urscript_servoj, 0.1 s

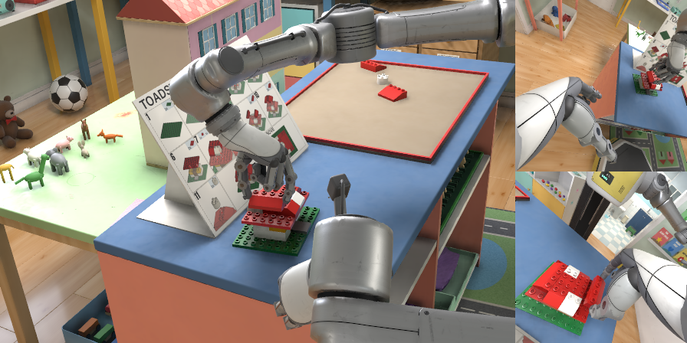R joints 83 27 -62 57 118 -106 -102, 670 -62 107, -1 0 -100, -90 43 1, 38, tips 12 13 134, 17 86 135, 7 48 68, -11 46 60. L joints 51 69 -41 75 -62 80 -157, 603 299 176, -53 -63 -57, -83 25 50, 104, tips 9 10 133, 25 -112 135, 6 -113 135, -11 -113 131. Torso joints 598. Base. Camera 719 974 716, -3 -88 -48, -100 7 -7
servoj([1.4488, 0.4654, -1.0902, 0.9899, 2.0600, -1.8486, -1.7885]) # right
rq_move(162) # right
set_thumb([0.012, 0.013, 0.134]) # right
set_index([0.017, 0.086, 0.135]) # right
set_middle([0.007, 0.048, 0.068]) # right
set_ring([-0.011, 0.046, 0.060]) # right
servoj([0.8817, 1.1993, -0.7202, 1.3120, -1.0798, 1.4048, -2.7423]) # left
rq_move(0) # left
set_thumb([0.009, 0.010, 0.133]) # left
set_index([0.025, -0.112, 0.135]) # left
set_middle([0.006, -0.113, 0.135]) # left
set_ring([-0.011, -0.113, 0.131]) # left
set_torso([0.598])
set_base([0.000, 0.000, 0.0000])

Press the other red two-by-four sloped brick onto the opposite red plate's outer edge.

servoj([1.4451, 0.4651, -1.0911, 0.9919, 2.0545, -1.8422, -1.7913]) # right
rq_move(199) # right
set_thumb([0.013, 0.045, 0.127]) # right
set_index([0.020, 0.055, 0.128]) # right
servoj([0.8815, 1.1991, -0.7201, 1.3111, -1.0793, 1.4051, -2.7431]) # left
set_base([0.000, 0.000, 0.0004])
